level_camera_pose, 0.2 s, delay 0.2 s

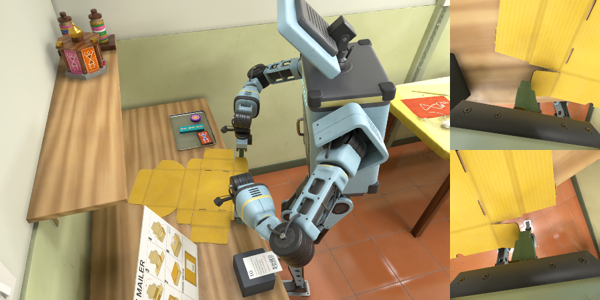R 75 1052 1121, 0 100 2, 7 -2 100, 0. L 56 1051 746, 0 100 -2, 4 2 100, 0. Base. Camera 1095, 0 67 74, 100 0 0
R519763530500600502507498600000 L514763437500600498504502600000 B500500500

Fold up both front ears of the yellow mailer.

R521768532501600500509500600000 L512768433500600500508499600000
